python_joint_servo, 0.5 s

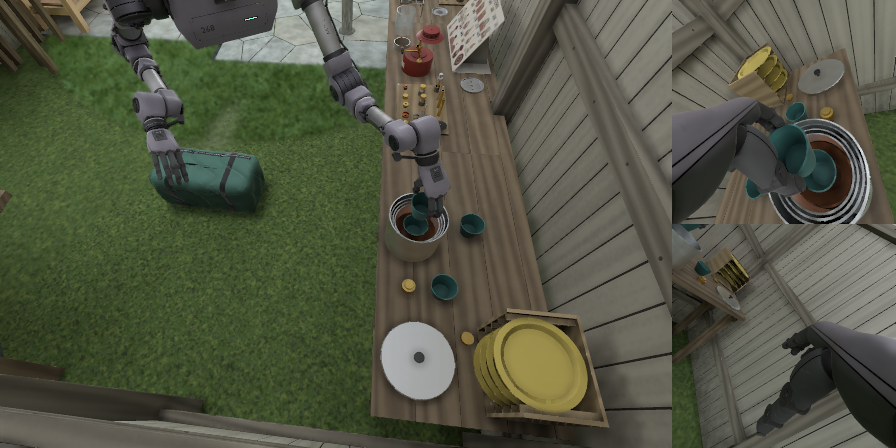R joints -55 14 138 -24 -18 16, 284 -303 1094, 52 -19 -83, 84 26 47, 96, tips 15 -12 123, 26 105 124, 5 106 125, -16 106 122, -40 102 103. L joints 33 9 70 10 -66 -3, 659 349 1040, 0 0 -100, -100 -1 0, 71, tips 16 -5 125, 25 -91 125, 5 -92 125, -12 -42 56, -28 -39 51. Torso joints 642. Base. Camera 1066 -109 1867, -47 19 -86, 41 91 -2
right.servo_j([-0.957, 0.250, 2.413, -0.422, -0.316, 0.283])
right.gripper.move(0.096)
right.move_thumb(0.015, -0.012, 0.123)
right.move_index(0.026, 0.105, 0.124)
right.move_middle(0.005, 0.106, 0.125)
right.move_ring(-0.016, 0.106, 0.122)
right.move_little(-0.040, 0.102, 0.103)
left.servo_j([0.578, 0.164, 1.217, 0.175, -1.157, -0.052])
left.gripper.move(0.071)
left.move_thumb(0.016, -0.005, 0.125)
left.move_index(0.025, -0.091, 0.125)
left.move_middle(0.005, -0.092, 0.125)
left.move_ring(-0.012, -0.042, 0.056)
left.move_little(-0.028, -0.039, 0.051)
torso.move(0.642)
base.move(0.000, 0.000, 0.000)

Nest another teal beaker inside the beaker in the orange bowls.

right.servo_j([-0.958, 0.251, 2.413, -0.424, -0.316, 0.286])
left.servo_j([0.543, 0.133, 1.087, 0.117, -0.959, -0.066])
left.gripper.move(0.057)
left.move_thumb(0.017, -0.019, 0.125)
left.move_index(0.024, -0.084, 0.127)
left.move_middle(0.005, -0.085, 0.125)
left.move_ring(-0.012, -0.043, 0.056)
left.move_little(-0.027, -0.039, 0.052)
